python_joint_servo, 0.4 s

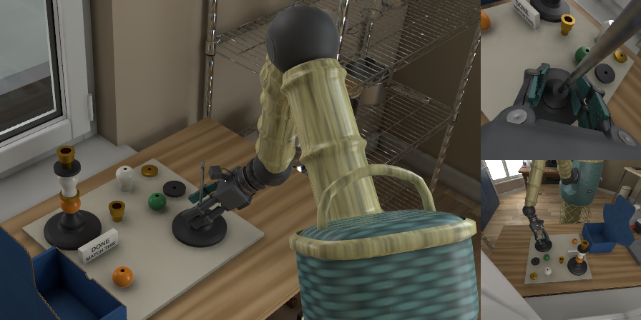R joints 142 24 -39 114 94 -47 33, 647 -597 72, 66 24 -71, 35 -94 0, 51. Torso joints 506. Camera -18 499 1191, 37 -71 -60, -86 -50 7
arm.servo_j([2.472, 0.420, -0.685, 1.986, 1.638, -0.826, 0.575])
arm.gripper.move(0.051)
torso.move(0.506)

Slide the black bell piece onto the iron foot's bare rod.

arm.servo_j([2.473, 0.420, -0.686, 1.987, 1.638, -0.826, 0.576])
arm.gripper.move(0.071)
